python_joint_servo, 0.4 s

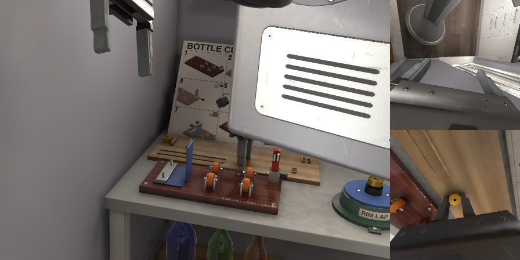R joints 79 51 -123 91 -48 -8 -60, 455 -432 887, 0 0 -100, 15 -99 0, 27. L joints 123 -13 -124 93 -69 59 -162, 393 46 1222, -42 34 -84, -19 88 44, 110. Torso joints 912. Camera -72 497 1358, 56 -75 -35, -79 -61 5
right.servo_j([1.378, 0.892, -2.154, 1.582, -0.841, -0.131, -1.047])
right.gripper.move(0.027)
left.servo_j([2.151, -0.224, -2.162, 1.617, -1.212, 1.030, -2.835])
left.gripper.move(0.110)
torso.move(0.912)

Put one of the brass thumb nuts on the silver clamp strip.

right.servo_j([1.436, 0.860, -2.122, 1.624, -0.924, -0.123, -1.238])
right.gripper.move(0.015)
left.servo_j([2.153, -0.222, -2.163, 1.617, -1.212, 1.032, -2.838])
torso.move(0.910)
